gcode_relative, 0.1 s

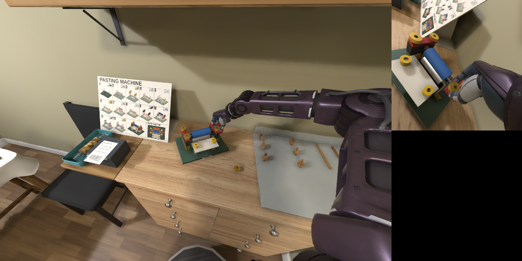R 569 -190 117, -1 1 -100, 89 46 0, 11, tips 11 24 104, 12 57 106, 5 38 53, -9 36 47, -18 36 43. Base. Camera 134 -16 525, 72 -12 -68, -16 -99 0

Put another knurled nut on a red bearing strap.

G91 G1 X0.0 Y0.0 Z0.0 A0.0 B0.0 C0.0 S15.5
M100 (thumb) -0.2 -2.3 0.1
M100 (index) 0.0 2.3 0.3
